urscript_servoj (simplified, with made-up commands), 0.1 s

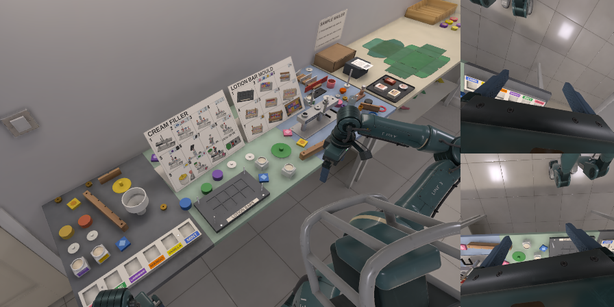R joints 28 115 -4 122 -57 99 -152, 275 -390 317, 0 0 -100, 0 100 0, 110. L joints 124 67 -109 111 -73 97 -137, 399 318 253, 0 0 -100, 0 100 0, 110. Torso joints 348. Base. Camera 105 265 1056, 47 -49 -73, -75 -66 -5
right: servoj([0.4953, 2.0001, -0.0668, 2.1281, -0.9991, 1.7357, -2.6596])
right: rq_move(0)
left: servoj([2.1728, 1.1659, -1.9047, 1.9347, -1.2763, 1.6982, -2.3926])
left: rq_move(0)
set_torso([0.348])
set_base([0.000, 0.000, 0.0000])

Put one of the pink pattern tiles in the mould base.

right: servoj([0.5089, 1.9932, -0.0849, 2.1302, -1.0040, 1.7320, -2.6575])
